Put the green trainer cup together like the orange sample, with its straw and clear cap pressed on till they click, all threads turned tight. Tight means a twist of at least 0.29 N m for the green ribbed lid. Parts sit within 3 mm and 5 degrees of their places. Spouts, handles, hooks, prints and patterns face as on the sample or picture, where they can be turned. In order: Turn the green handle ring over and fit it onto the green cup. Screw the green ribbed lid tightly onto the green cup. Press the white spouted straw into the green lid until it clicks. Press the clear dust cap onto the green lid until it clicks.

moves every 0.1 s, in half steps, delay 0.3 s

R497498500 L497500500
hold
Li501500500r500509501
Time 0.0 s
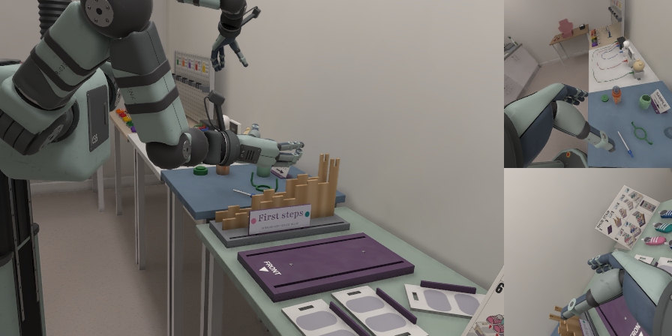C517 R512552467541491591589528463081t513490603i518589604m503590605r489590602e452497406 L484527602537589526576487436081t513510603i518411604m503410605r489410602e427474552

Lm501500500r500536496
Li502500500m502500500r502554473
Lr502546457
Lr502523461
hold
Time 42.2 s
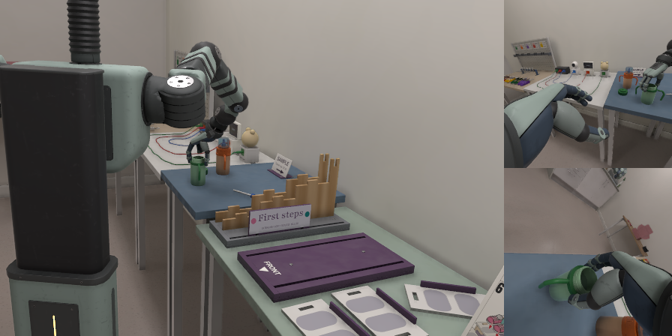C517 R458612632500600501413499550054t513506604i520573605m505573605r492536546e466521577 L365585632570569484465514407056t513495604i520427606m505426605r491466556e308514564

R500492497t500496500i500505500m500505500
R500482497t500492500i500508500m500508500r500499504
R501464498r500499505
R501450498500502500500t500495500i500503500m500503500r500500506
R502446501507510500500r500499505
R501448506517518500500i500499500r500499504
R501456513522522501500
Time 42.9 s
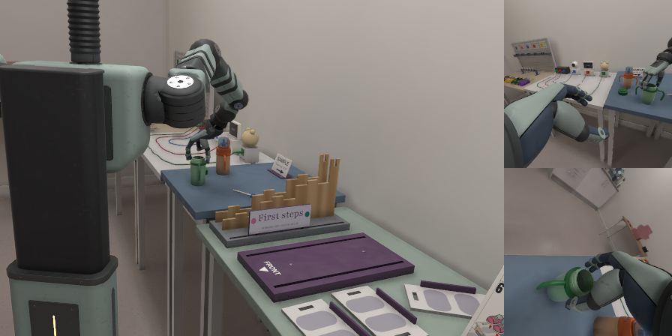C517 R458607632500600501413499550069t513499604i520581605m505580605r492535550e465517575 L365585632570569484465514407056t513495604i520427606m505426605r491466556e308514563

R500464520522526504500t500501500
R502474531521528505500r500500501
R501484540519528504500
R500496547514530505500
R501506553510532507500
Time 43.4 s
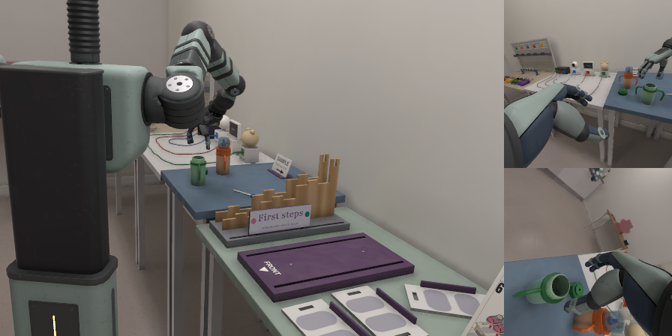C517 R457595637499599517424488564069t512498604i520580605m505580605r492534555e460506570 L365585632570569484465514407056t513495604i520427606m505426605r491466556e308514564

R500520557503534510500
R499532556496534509500
R500540552490532507500
R500544547484530505500
R501550540480528503500
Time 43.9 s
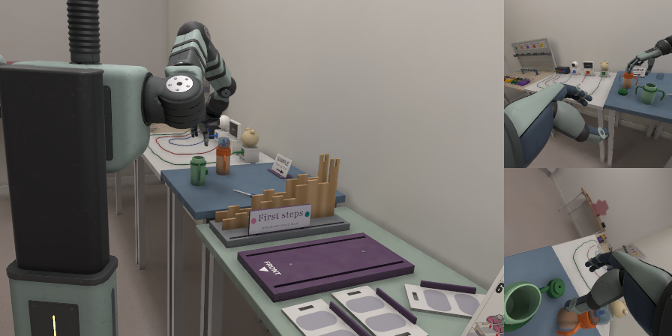C517 R457597652500597525448479582068t513499604i520580605m505580605r492534555e458512573 L365585632570569484465514407056t513495604i520427606m505426605r491466556e308514564

R502552531480528503500
R502554521480526503500
R501550513482520501500
R501538506487512501500
R501522498
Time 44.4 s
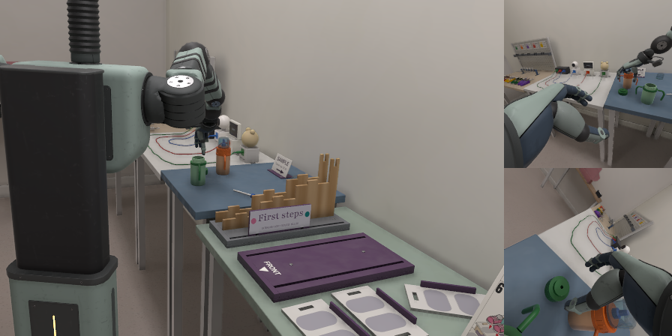C517 R457610663500600508473492596068t513499604i520580605m505580605r492534555e458527578 L365585632570569484465514407056t513495604i520427606m505426605r491466556e308513563

R502512497
R502506497
hold
hold
hold
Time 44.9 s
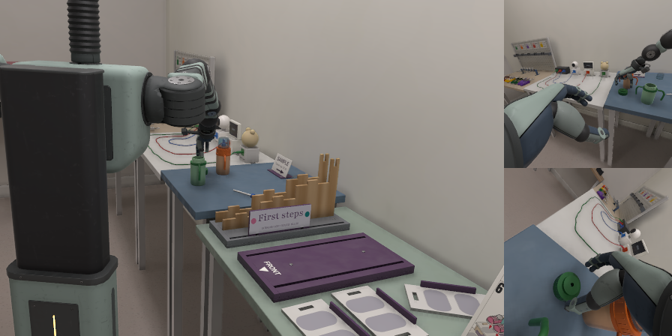C517 R457618664500600500480500598068t513499604i520580605m505580605r492534555e459534579 L365585632570569484465514407056t513495604i520427606m505426605r491466556e308513563

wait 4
R502516494
R502532494
R504538495
R502534497503502500500t500502500i500498500m500498500
R501526496t500505500i500494500m500495500
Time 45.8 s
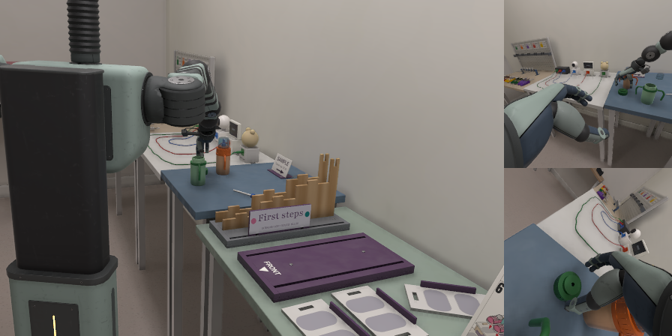C517 R457621664500600500480500598068t513499604i520580605m505580605r492534555e459537580 L365585632570569484465514407056t513495604i520427606m505426605r491466556e308513563

R500516497500500500500t500505500
R501508496t500505500i500494500m500495500
Rt500505500i500494500m500495500
Rt500505500i500494500m500495500
Rt500505500i500494500m500495500
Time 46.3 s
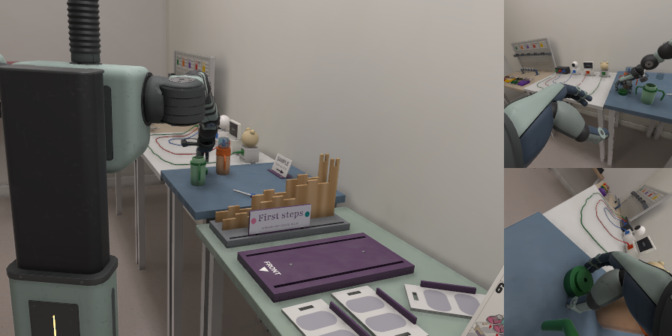C517 R457628664500600501481499598061t513503604i520575605m505576605r492534555e459542580 L365585632570569484465514407056t513495604i520427606m505426605r491466556e308513563

Rt500499500i500499500m500495500
Rm500495500
Rt500505500i500498500m500498500
Rt501517499i499493500m500495499r500500498
Rt501527496i499488499m500491498 Lt500502500i500498500m500498500
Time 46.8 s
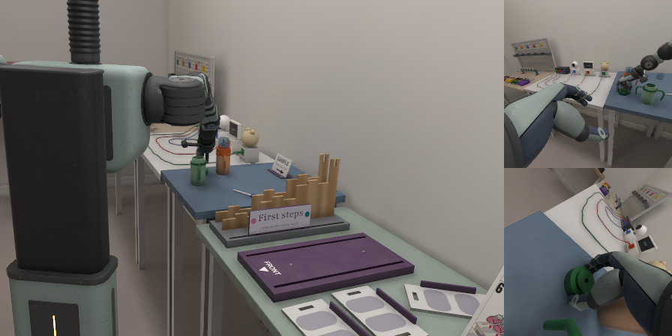C517 R457629664500600501481499598051t513506604i520570605m505569605r492534555e459542580 L365585632570569484465514407056t513495604i520427606m505426605r491466556e308513563

R502490497t502528495i499487498m500489497r500500497 L505500496500498497500t500505500i500494500m500495500
R502480497502498501500t502528495i499485498m500487497 L511502495498494496500m500495500
R502458494506494499500m500486497r500500498 L524508490497486493500t500504500m500496500
R503438490511490498500r500500498 L539516487497482488500
R499422484517482500500i498485498r500500498 L553524484496480485500
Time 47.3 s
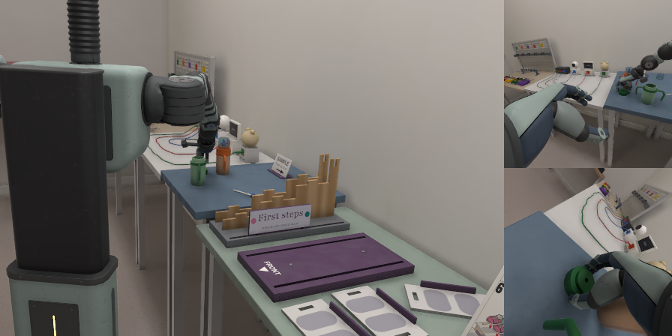C517 R457627664500600501481499598047t513509604i520569605m505569605r492534553e459541580 L365585632571568484467514407062t512498605i520423606m505423605r491466556e307514563

R501416478520476500500 L566528484495478486500
R503414472522474496500r500500498 L575530482497480488500
R504418468521472495500 L575532482497482488500
R501422464519470494500 L573532481495484489500
R501426458516470495500r500501498 L572530483497484490500
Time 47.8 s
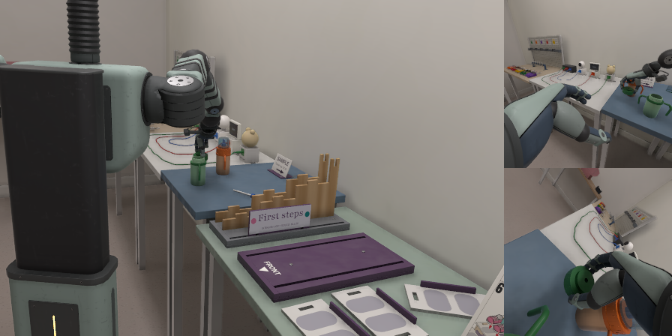C517 R457609661500599515466486593047t513508605i520568605m505568605r492534550e458521577 L379591629580559496485513402067t512501604i520421606m505421605r491466556e310519568

R501434454511468491500e498456479 L573530484497484490500
R501442451507468490500e499464482 L573532484497484490500
R500454448501468491500 L572532486497484490500
R502466450496468492500r500501499 L574530487497486490500
R502482452491466491500 L574530487497486490500
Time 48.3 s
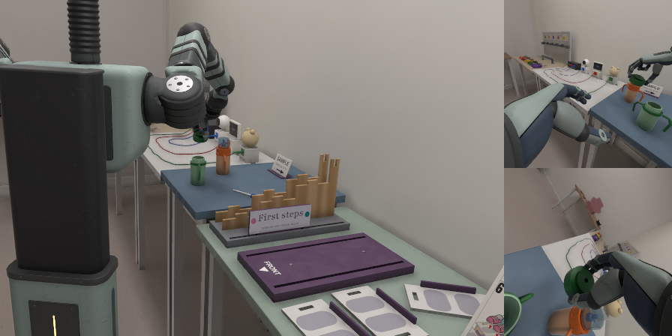C517 R457590651500595530440476576047t513508605i520568605m505568605r492535548e457506570 L398599626586551506501510400068t512501604i520421606m505421605r491466556e320529578

R502496457486468492500 L574532490498484489500
R500510463482470494500 L573532491498484489500
R498522469479472495500 L573530491495484489500
R499536474479472495500 L574530494495482489500
R501546478478472496500 L571530497497482488500
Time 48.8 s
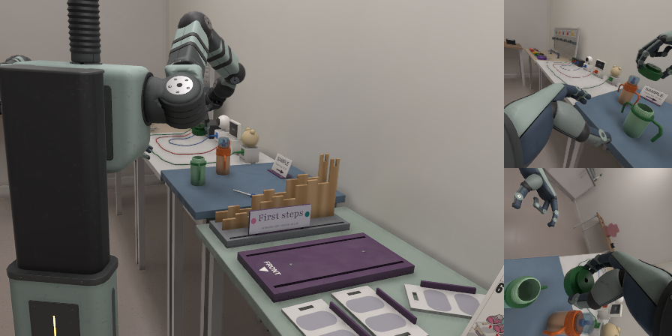C517 R457584639499597524418486556047t513508605i520568605m505568605r492536547e460503568 L418608624588543517516506402068t512501604i520421606m505421605r491466556e336543585

R502554484478476499500 L559526501497484490500
R500556490481480499500 L545518503497488493500
R497542493490488500500 L528510503
R496524495497496500500 L514504501
R496510495 L508500499
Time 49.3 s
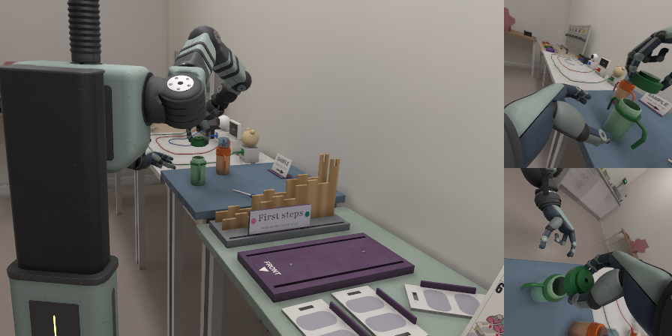C517 R457595633499600506407497537047t513508605i520568605m505568605r492536547e466513573 L435615624589536529530501405068t512501604i520421606m505421605r491466556e349555586

R498504496 L503500500
R498502496500500500500
hold
hold
hold
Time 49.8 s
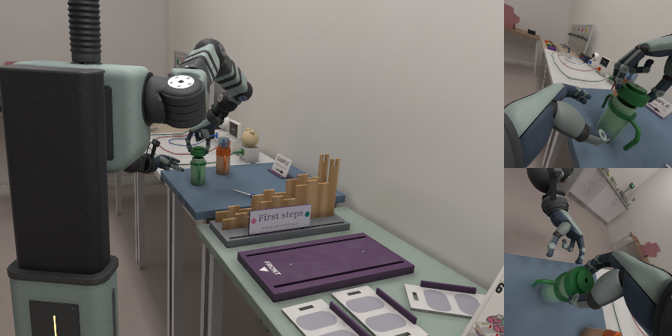C517 R457602632500600501405499532047t513508605i520568605m505568605r492536547e468519576 L440617625589535531533500406068t512501604i520421606m505421605r491466556e353558586

hold
hold
R497498498
L497498498
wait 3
L519508504501498498500
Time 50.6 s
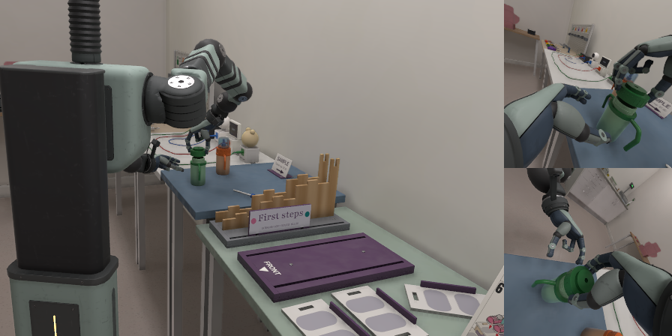C517 R457602632499600501405499532047t513508605i520568605m505568605r492536547e468519576 L440617625589535531533500405068t512501604i520421606m505421605r491466556e353558586

L539516511
L546520511
L542518511498498499500t500498500i500501500m500502500
L537514510t500495500i500504500m500505500
R497498498 L531510508500500500500
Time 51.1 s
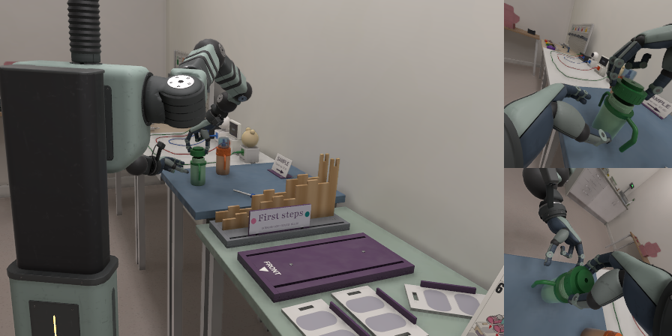C517 R457602632499600501405499532047t513508605i520568605m505568605r492536547e468519576 L445619627589534532534500406068t512501604i520421606m505421605r491466556e357561585

L524508505t500495500i500504500m500505500
L516506505t500495500i500504500m500505500
L509502501t500495500i500504500m500505500
Lt500495500i500504500m500505500
Lt500496500i500504500m500505500
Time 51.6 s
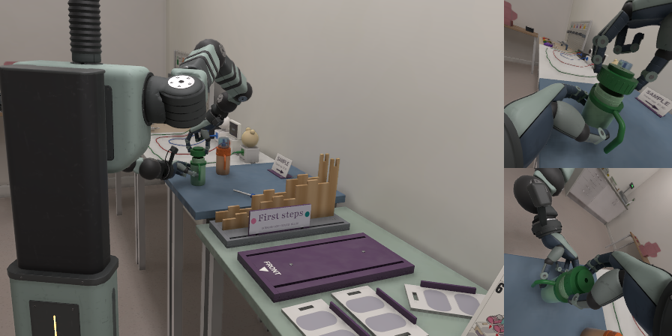C517 R457602632499600501405499532047t513508605i520568605m505568605r492536547e468519576 L454623630589534532534499406057t513496604i520425606m505426605r491466556e365567583

Lt500501500i500504500m500499500
Lt500499500i500499500m500501500
L498498499t501488499i500504500m500505499r500500499
Lt501476497i499509499m500511498r500500497
Lt502470494i499514498m500515496
Li499514498
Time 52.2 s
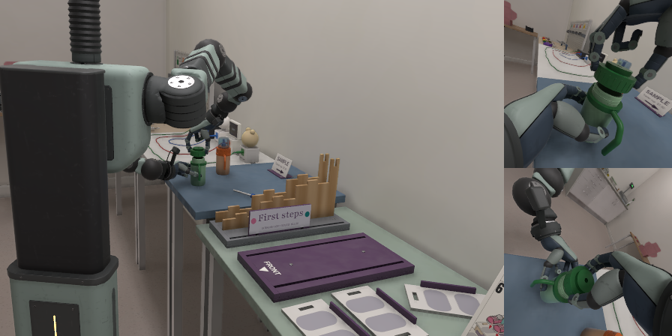C517 R457602632499600501405499532047t513508605i520568605m505568605r492536547e468519576 L455623630589534532534499406052t513494604i520429606m505430605r491466556e366567582

Lt502471493i499516498m499517496r500500498
Li499515498r500500498
R499500494 Lr500500498
R499502494501500498500
R498506496 Lm500516496r500500498
R498508496
R498510496
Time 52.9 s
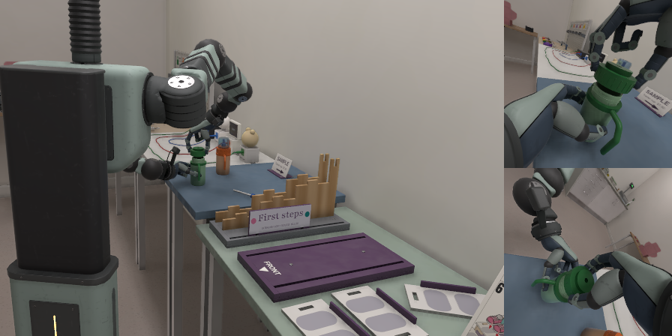C517 R457602632499600501405499532047t513508605i520568605m505568605r492536547e468519576 L455623630589534532534499406047t513490604i520430605m505431605r491466551e366567582

R497510498 Lr500499498
R497508498
R500506497
R500504497
R498504496 Lr500499499
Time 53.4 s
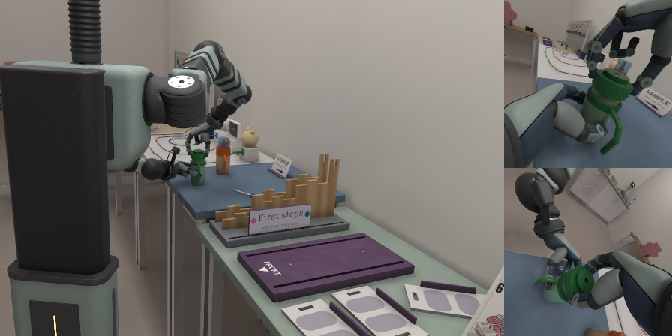C517 R457605632500600501405500532047t513508605i520568605m505568605r492536547e468521576 L455623630589534532534499406047t513490604i520430605m505431605r491466549e366567582

R498504496
R498506496
hold
R498498496
hold
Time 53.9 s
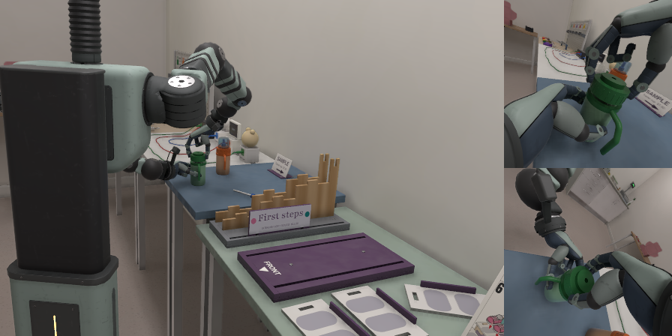C517 R457606632500600501405500532047t513508605i520568605m505568605r492536547e468522577 L455623630589534532534499406047t512491604i520431605m505431605r491464547e366567582

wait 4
R498500499500502500500
R498500499500510500500
R497500498500546500500
R497500498500584500500
R498500496500604500500
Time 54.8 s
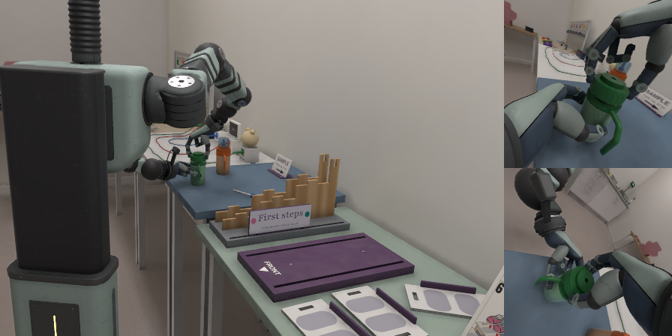C517 R457606632500600501406499535047t512508605i520568605m505568605r492536547e468521576 L455623630589534532534499406047t512490604i520431605m505431605r491464547e366567582

R498502496500608500500
R500502497500608500500e430456471
R500502497500606500500e437468471
R500502497500606500500e458478479
R497502498501604498500e486490492
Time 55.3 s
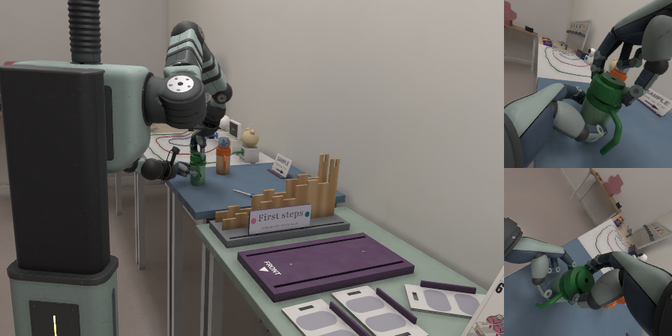C517 R457607632499600501469499595047t512508605i520568605m505568605r492536547e450506570 L455623630589534532534499406047t512490604i520431605m505431605r491464547e366567582

R498502499501606498500e507510507
R498500499500610500500e511534523
R498500499500612500500e499556532
R498500499500612500500
R500500497502608501500
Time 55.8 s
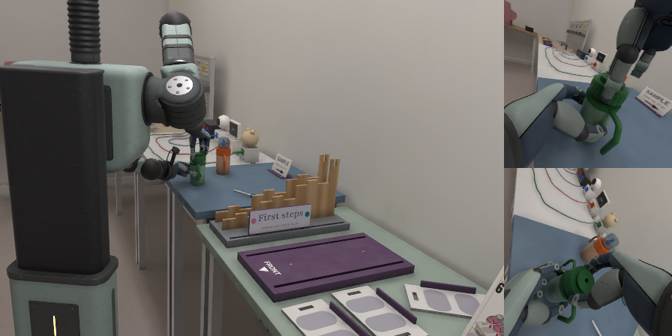C517 R457607632500600501561499579047t512508605i520568605m505568605r492536547e447505568 L455623630589534532534499406047t512490604i520430605m505431605r491464547e366568582

R500502497502602501500t504528494i499486498m499488497
R498500496500582500500t502516498i499492499m500493498
R495500496500544500500t500502500i500499500m500499500
Rt500499500i500501500m501500500
R501500496502502501500m500501500
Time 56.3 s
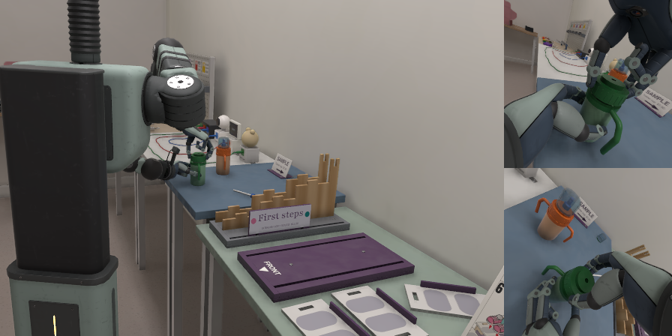C517 R457607632500600500600500499047t512508605i520568605m505568605r492536547e438524574 L455623630589534532534499406047t513490604i520430605m505431605r491464547e366568582

R502500497502482501500t501499500i500501500
R502500497500446500500m500501500e542456501
R501500498498416499500t500496500i500504500m500504500
R498498499500400500500t500494500i500507500m500508500r500499504
R498498496502394501500t500495500r500498505
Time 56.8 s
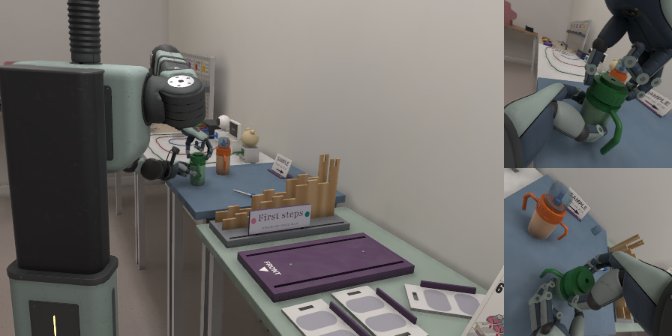C517 R457607632500600501599500511052t512506604i520570605m505570605r492536547e441521574 L455623630589534532534499406047t512490604i520430605m505431605r491464547e366567582

R498498496500392500500t501498500i500503500m500504500r500498507
R500498497500390500500
R501498498500390500500r500500504
R501498498500392500500t500501500r500500502
R501498498500392500500
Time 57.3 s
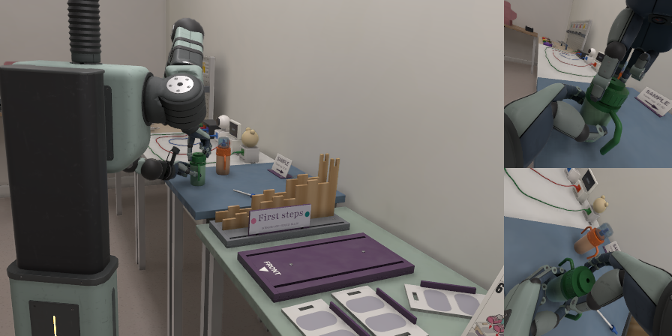C517 R457607632500600500546500589064t512501605i520577605m505577605r492534553e458504569 L455623630589534532534499406047t512490604i520431605m505431605r491464547e366568582

R501498498500392500500
R500500500500390500500
R500500500500400500500t500502500i500498500m500498500
R501500498500440500500t500505500i500495500m500495500
R501498498500478500500
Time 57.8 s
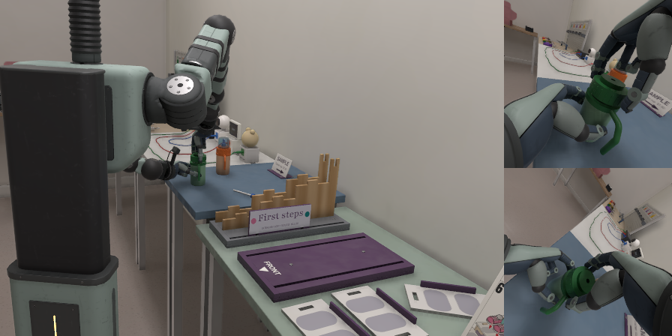C517 R457607632500600501459499591063t513501605i520577605m505577605r492534555e475503567 L455623630589534532534499406047t512490604i520430605m505431605r491464547e366567582

R497498498t500505500i500495500m500495500
Rt500505500i500495500m500495500
Ri500495500m500495500
R498498499500512500500t500499500i499500500m500495500
R498500499500550500500t500506500i499498500m500498500
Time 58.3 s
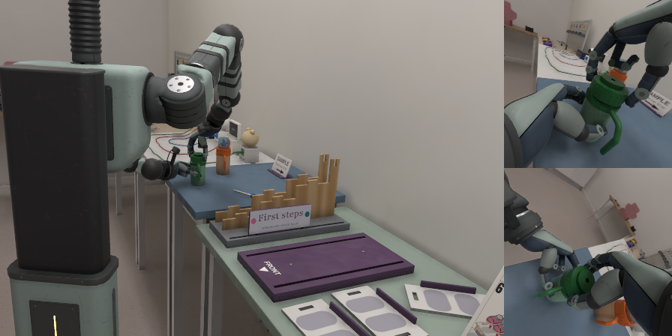C517 R457607632500600501428499569053t513506605i520571605m505572605r492534555e481509568 L455623630589534532534499406047t512490604i520430605m505431605r491464547e366567582

R500500497500588500500t501517499i499493500m500494499r500500498
R498498496500606500500t502527496i499488499m500490498
R497498498500608500500t502527495i499487498m500488497r500500497
R498500499501608498500t503527495i499486498m500486497
R498498499501610498500i499485498r500500498
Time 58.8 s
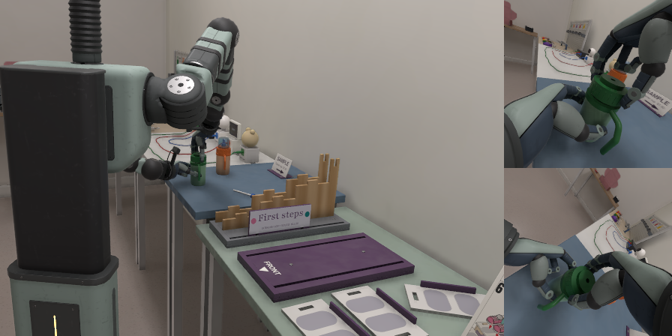C517 R457607632500600500465500594049t512508605i520569606m505570606r492534554e477505567 L455623630589534532534499406047t512490604i520431605m505431605r491464547e366567582

R498498499500610500500i499486498r500500498
R498500499502610501500r500500498
R498498499500610500500
R501498498500608500500r500500498
R501500498501602498500
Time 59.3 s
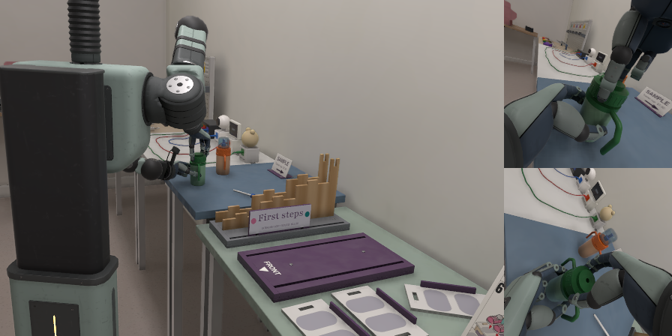C517 R457607632499600501569500573047t512509605i520569605m505569605r492534551e453507571 L455623630589534532534499406047t512490604i520431605m505431605r491464547e366567582

R502500497501594498500t502524495i498488498m499488497r500500498
R498498496500564500500t501511499i499495500m500495499r500501500
R498498496502528501500t501500500i500501500m500501500r500500501
Rt500499500
Lt503471493
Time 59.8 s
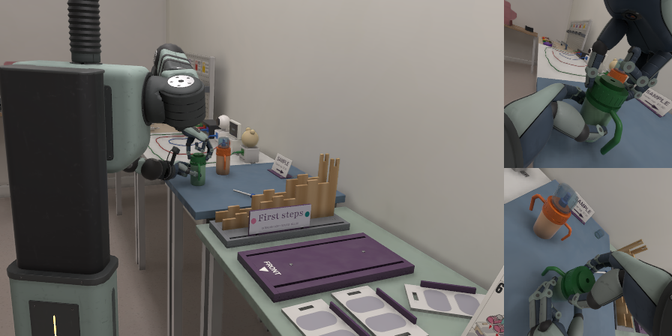C517 R457608632499600501600501495048t512509605i520569605m505569605r492534548e439527575 L455623631589534532534499406047t513490604i520430605m505431605r491464547e366567582

R504498495498472499500t500499500i500501500m500501500
R502498497498436499500t500499500i500502500m500502500
R501498498500412500500t500495500i500506500m500505500r500500501e559428491
R500498497500398500500t500494500i500506500m500506500r500500503
R497498498500392500500t500496500m500504500r500500504
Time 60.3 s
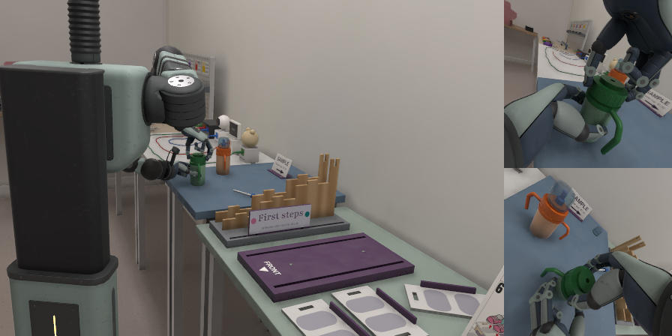C517 R457608632500600501600500507052t513506605i520571605m505571605r492534550e440526575 L455623630589534531534499406047t513491604i520431605m505431605r491464547e366567582

R498498496502392501500r500500504
R500498497502392501500r500500503
R500498497500392500500t500501500
R501500498500392500500
R501498498500392500500
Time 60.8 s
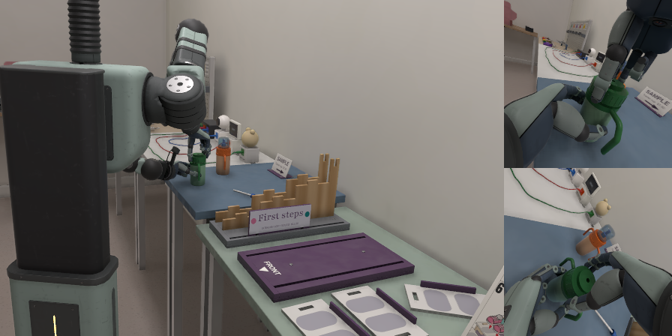C517 R457608632500600501542500591063t513501605i520577605m505577605r492534554e461505569 L455623630589534532534499406047t513490604i520431605m505431605r491464547e366568582

R501498498500390500500
R500500500500390500500
R500500500500406500500t500502500i500497500m500497500
R500500497500448500500t500504500i500495500m500495500
R500498497t500504500
